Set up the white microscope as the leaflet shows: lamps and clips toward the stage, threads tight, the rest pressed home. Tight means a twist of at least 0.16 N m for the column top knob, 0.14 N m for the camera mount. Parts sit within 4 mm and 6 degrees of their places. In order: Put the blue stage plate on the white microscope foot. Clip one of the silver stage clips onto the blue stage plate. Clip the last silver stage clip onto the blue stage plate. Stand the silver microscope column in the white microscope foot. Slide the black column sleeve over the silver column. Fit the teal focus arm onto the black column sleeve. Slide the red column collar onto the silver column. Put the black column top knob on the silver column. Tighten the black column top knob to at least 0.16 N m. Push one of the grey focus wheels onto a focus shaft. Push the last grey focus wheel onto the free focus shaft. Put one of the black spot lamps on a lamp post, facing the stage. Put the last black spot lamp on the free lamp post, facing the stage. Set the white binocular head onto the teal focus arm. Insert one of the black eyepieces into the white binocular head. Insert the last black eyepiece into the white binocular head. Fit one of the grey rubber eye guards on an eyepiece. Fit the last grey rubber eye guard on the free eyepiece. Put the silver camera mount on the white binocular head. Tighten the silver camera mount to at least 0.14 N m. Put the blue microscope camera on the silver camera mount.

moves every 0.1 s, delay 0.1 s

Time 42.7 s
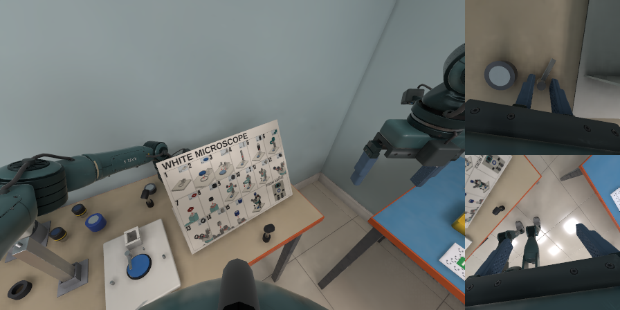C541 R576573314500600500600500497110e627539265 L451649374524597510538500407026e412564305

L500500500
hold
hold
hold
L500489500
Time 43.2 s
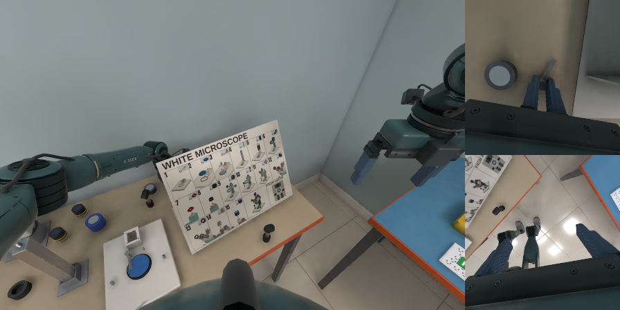C541 R576573314500600500600500497110e627539265 L451649374524597510538500407013e412564305

L499478500500501500500
L493465499500506500500
L488458497500511501500
L482451496500516502500
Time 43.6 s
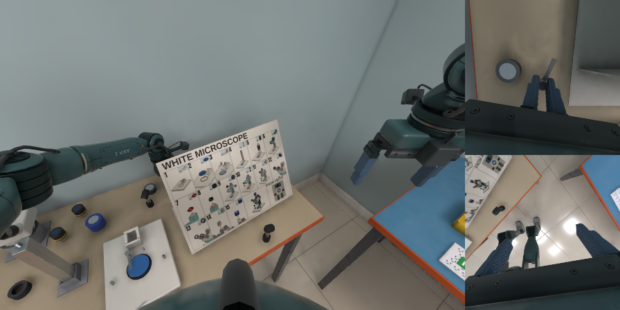C541 R576573314500600500600500497110e627539265 L449638373524597509533501405013e408559305

L479448494499519502500
L477449489499522501500
L477454480499523501500
L478467466499523501500e470480480
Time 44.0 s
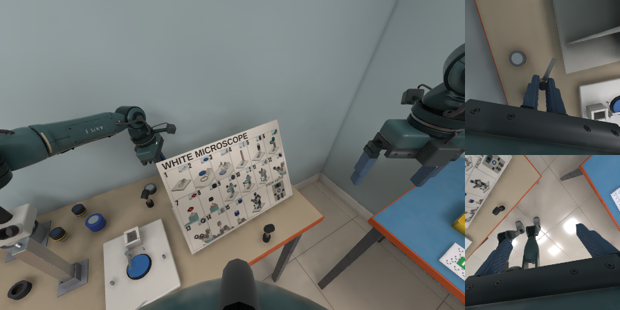C541 R576573314500600500600500497110e627539265 L441619371523597504508502400013e398549302

L480482453499523501500e465484471
L485499445499523500500
L490511443499523499500
L496522445498522499500
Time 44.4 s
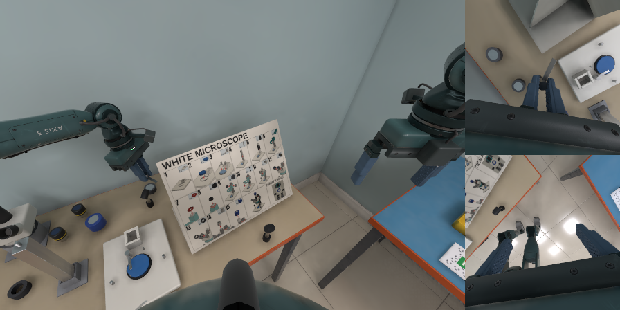C541 R576573314500600500600500497110e627539265 L432611350521598496471502404013e384542291

L500529448498521499500
L503534449498521498500
L504535452499520498500
L504533456499518498500
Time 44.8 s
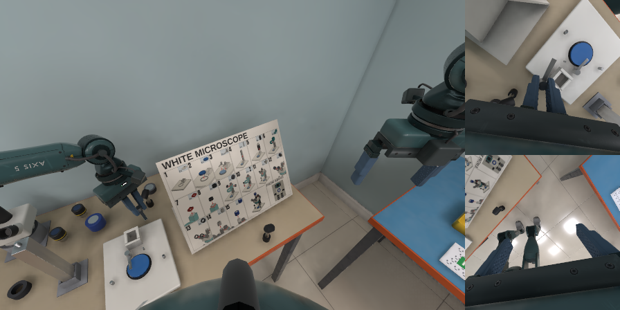C541 R576573314500600500600500497110e627539265 L432623328520597487442501418013e376546280

L503529461499516499500
L502525473499512499500
L501521485500507499500
L501512494
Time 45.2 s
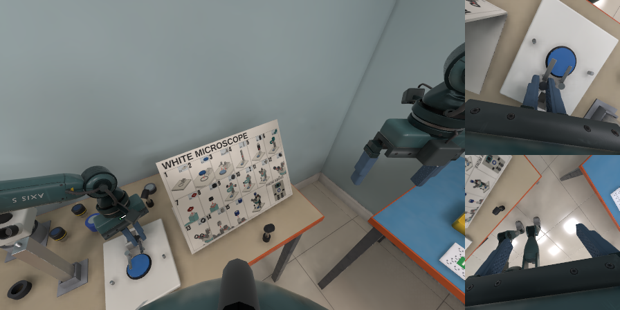C541 R576573314500600500600500497110e627539265 L433635314518597482427502432013e374550276

L500504498
hold
hold
L500501501e501496503
L500504501e502498504
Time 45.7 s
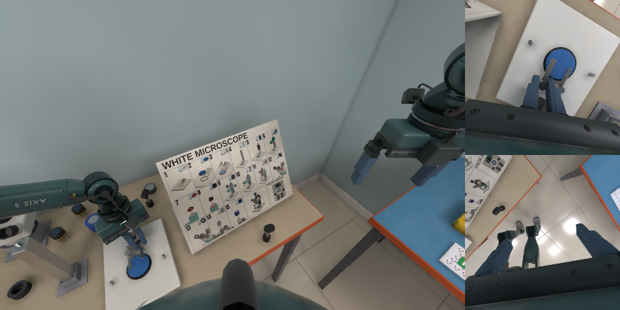C541 R576573314500600500600500497110e627539265 L433637313518597483426502433013e374551276

L500505500500501500500
L499506499
L499506500
L500506500
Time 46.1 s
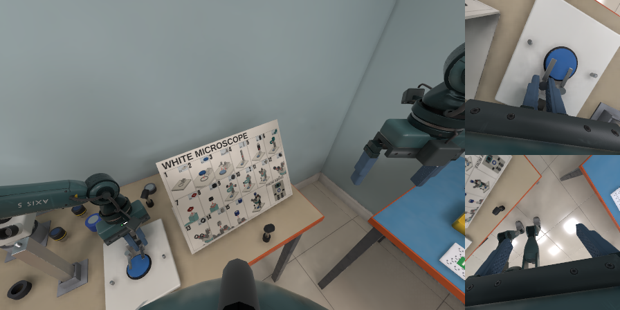C541 R576573314500600500600500497110e627539265 L433639313518597482426502433013e375551277

L501506500
L500506500501501500500
L500506500
L500506500500500500500
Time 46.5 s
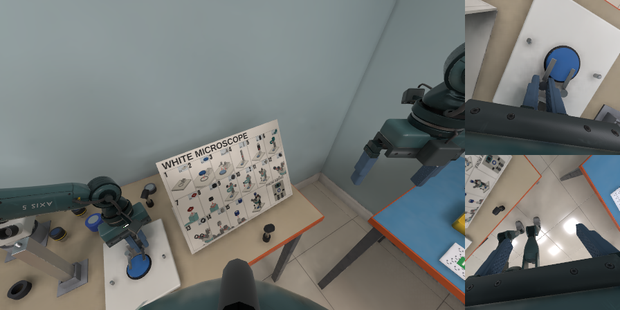C541 R576573314500600500600500497110e627539265 L433642313518597483425502434013e375552277

L500506500
L500506500
L500505500
L500505500
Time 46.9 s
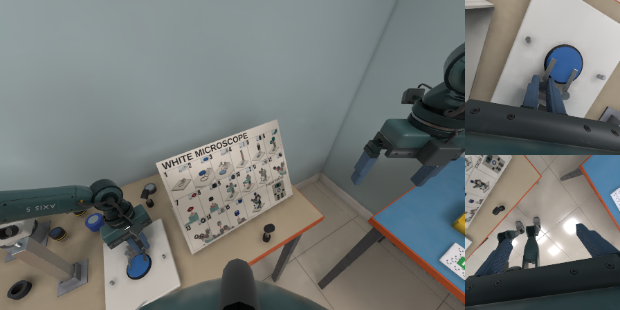C541 R576573314500600500600500497110e627539265 L433644313518597483425502434013e376553278

hold
L500500500500500500500
hold
hold
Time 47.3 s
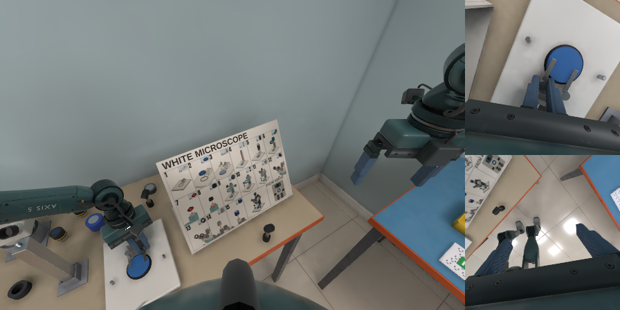C541 R576573314500600500600500497110e627539265 L433645313518597482425502434013e376553278

hold
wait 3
L500502500
L500503500
L500504500
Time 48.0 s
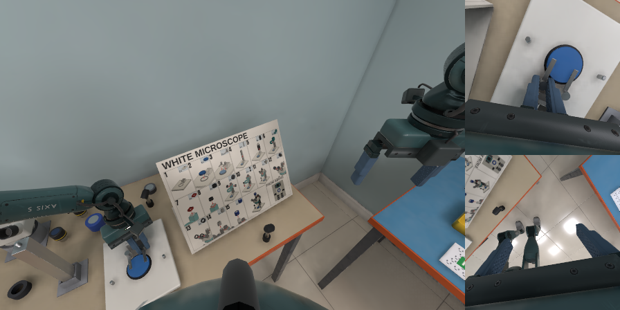C541 R576573314500600500600500497110e627539265 L433645313518597482425502434013e376553278

L500505500
hold
hold
L499503500
L499501500501500500514
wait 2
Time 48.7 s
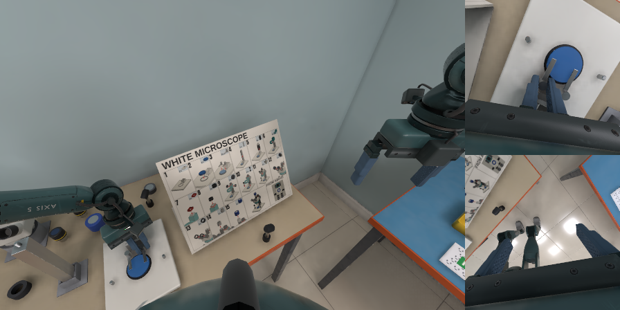C541 R576573314500600500600500497110e627539265 L433645313518597482425502434015e376553278

hold
L500499500
L498490501
L496478503500500499503
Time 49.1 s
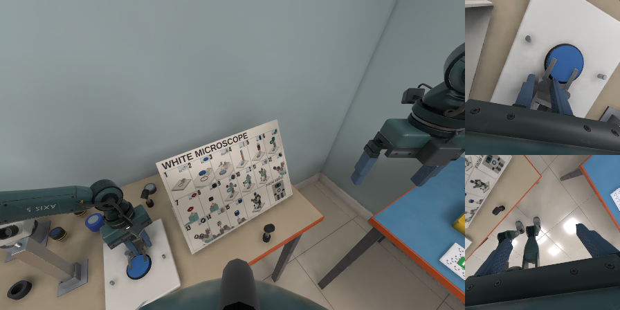C541 R576573314500600500600500497110e627539265 L433644313518597483425502434027e376553278

L490465502500501500500
L484457499500501500507
L479452495500502500500
L475448492500503501505
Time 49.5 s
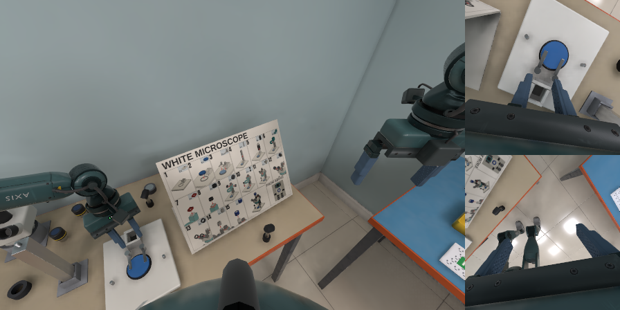C541 R576573314500600500600500497110e627539265 L428629313518597483424503435035e372548272

L473447491500504501500
L472447490500504501503
L471447490500503501500
L469450489500503501503
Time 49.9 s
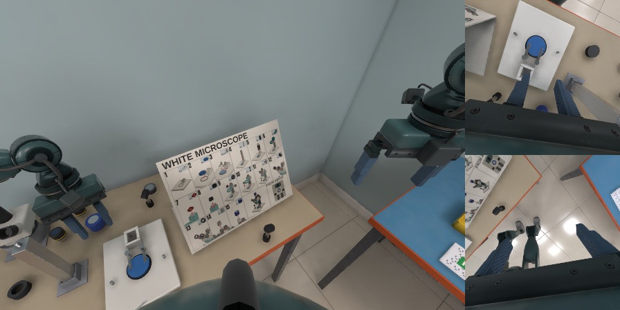C541 R576573314500600500600500497110e627539265 L418609310516597483421502438043e366541258

L460460486500504501500
L452472483500504501500
L449486481500504501500
L452497482500503501500
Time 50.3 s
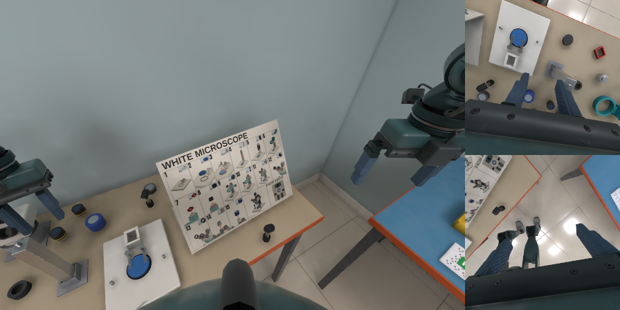C541 R576573314500600500600500497110e627539265 L401592304514598484418502442046e364539244

L466507486499502501500
Re500499500 L482513491e501504488
L493510496500501501500
hold
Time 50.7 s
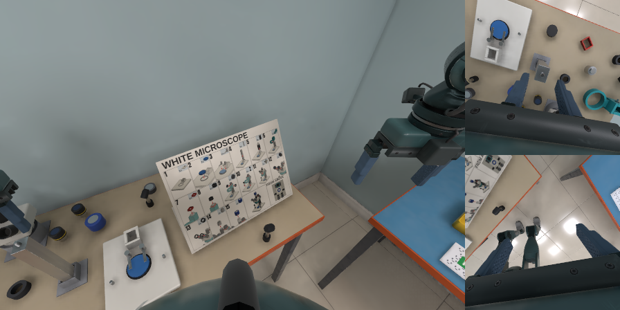C541 R576572314500600500600500497110e627538265 L386593298512598483416501445046e364538234

L500500500
hold
hold
hold
L502507501500503500500
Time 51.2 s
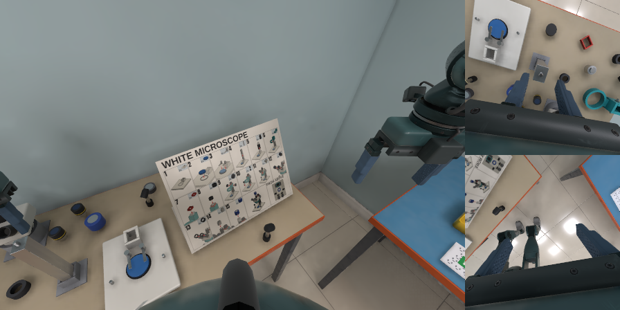C541 R576572314500600500600500497110e627538265 L386593298512598483416501446046e364539233

L504515501499506501503
L504519500499506501500
L503520497500503500493
L502521496
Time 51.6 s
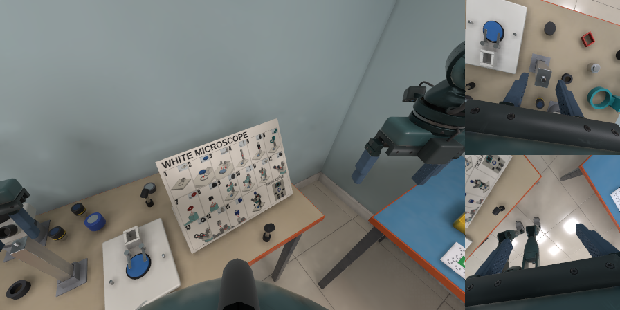C541 R576572314500600500600500497110e627538265 L387598298510598481413499451049e364539235

L502521496500500500495
L502518497
L501514497
L501507498
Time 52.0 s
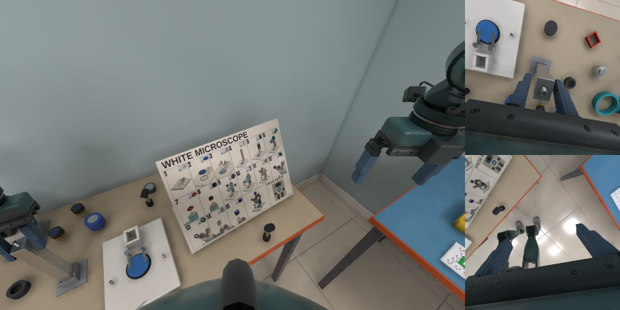C541 R576572314500600500600500497110e627538265 L388608296510598481412500452038e364539235

hold
L500500500
L500500500500500500462
hold
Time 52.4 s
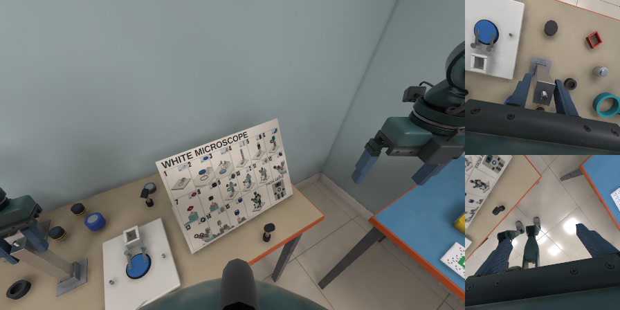C541 R576572314500600500600500497110e627538265 L388609296510598481412500452037e364539235

hold
hold
hold
hold
L499490500
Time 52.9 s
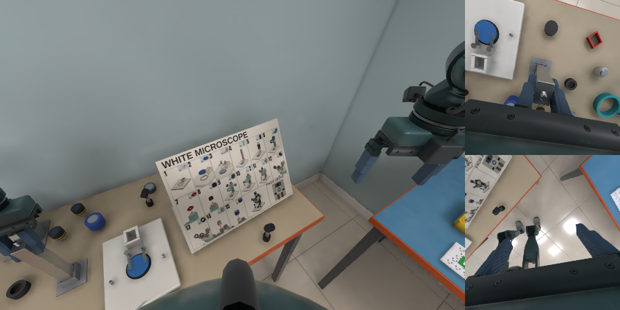C541 R576572314500600500600500497110e627538265 L388609296510598482412500452024e364539235

L500480501
L500474501
L502473501
L509475506
